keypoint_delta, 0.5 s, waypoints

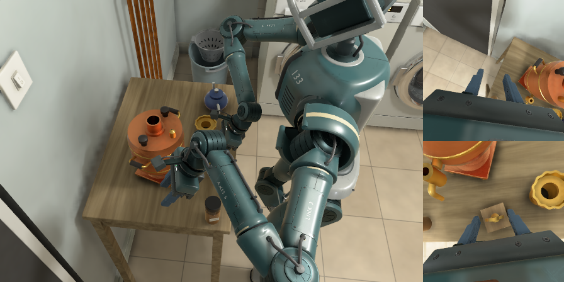R 36 1005 760, -46 89 -2, -4 0 100, 61. L -101 780 450, -49 87 -6, -12 1 99, 44. Base. Camera 1074, 1 79 62, 100 -2 0

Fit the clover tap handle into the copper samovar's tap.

R500515500500500500500500500 L500500500 B500500500
